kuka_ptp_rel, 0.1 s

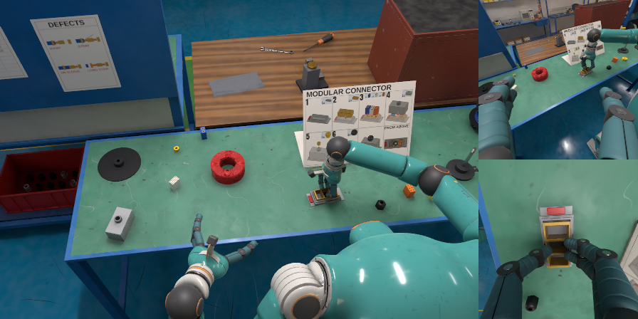R joints 75 19 -57 79 65 -98 61, 464 20 46, 0 0 -100, 99 12 0, 18, tips 0 -18 144, 12 17 146, -12 17 146. L joints -26 39 100 143 -53 88 -108, 163 392 353, 83 -38 -41, -46 -88 -13, 126, tips 0 75 145, 12 -74 147, -12 -74 147. Torso joints 482. Base. Camera -307 383 1221, 63 -4 -78, -9 -100 -2

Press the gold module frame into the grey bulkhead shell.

R: PTP_REL {A1 0.18, A2 0.12, A3 0.17, A4 0.30, A5 0.15, A6 -0.30, A7 0.17}
R: GRIP(6.7)
R: SET_thumb({thumb_x 0.0, thumb_y 4.5, thumb_z -1.6})
R: SET_index({index_x 0.0, index_y -3.0, index_z -1.0})
R: SET_middle({middle_x 0.0, middle_y -3.0, middle_z -1.1})
L: PTP_REL {A1 0.00, A2 -0.03, A3 0.11, A4 -0.01, A5 0.09, A6 0.03, A7 -0.01}
